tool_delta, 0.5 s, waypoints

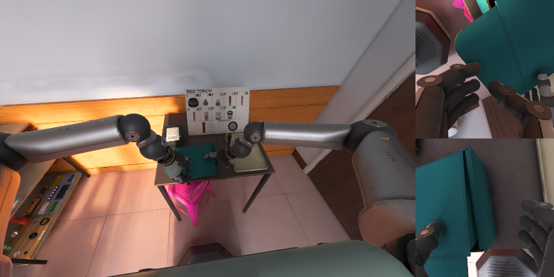R 56 595 418, -28 87 41, 96 28 6, 100, tips 0 -65 143, 23 53 147, 0 52 147, -23 53 147. L -92 537 303, 30 94 16, 39 -27 88, 9, tips 0 13 143, 23 -14 146, 0 -14 146, -23 -14 146. Base. Camera 1487, 0 73 69, 100 0 0

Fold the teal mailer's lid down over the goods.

R516498487500500500489t500512502i500500500m500501500r500500500 L456511533509475434503t500503502i500499501m500499501r500500501 B500500500
